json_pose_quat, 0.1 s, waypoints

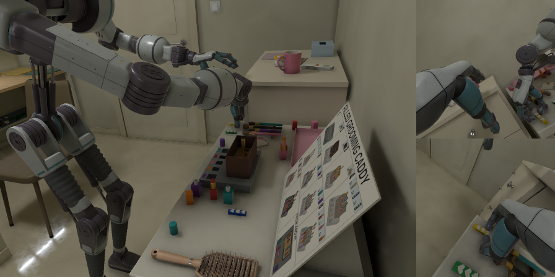R 583 388 -1, 0 0 -100, -11 99 0, 7, tips 24 38 133, 26 77 135, 8 55 92. L 491 498 206, 67 -6 -74, -74 7 -67, 119, tips 22 14 152, 30 -130 154, 6 -130 154. Base. Camera 864 -794 528, -31 84 -44, 95 31 -7
{"right": {"position": [0.583, 0.388, -0.001], "rotation": [0.002, -0.054, 0.999, 0.000], "gripper": 0.007, "thumb": [0.024, 0.038, 0.133], "index": [0.026, 0.077, 0.135], "middle": [0.008, 0.055, 0.092]}, "left": {"position": [0.491, 0.498, 0.206], "rotation": [0.243, -0.629, 0.690, -0.265], "gripper": 0.119, "thumb": [0.022, 0.014, 0.152], "index": [0.030, -0.130, 0.154], "middle": [0.006, -0.130, 0.154]}, "base": [0.000, 0.000, 0.000]}

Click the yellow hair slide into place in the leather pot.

{"right": {"position": [0.583, 0.388, -0.002], "rotation": [0.003, -0.054, 0.999, -0.001], "gripper": 0.001, "thumb": [0.024, 0.042, 0.133], "index": [0.027, 0.071, 0.136], "middle": [0.008, 0.054, 0.092]}, "left": {"rotation": [0.239, -0.629, 0.692, -0.263]}, "base": [0.000, -0.001, -0.001]}
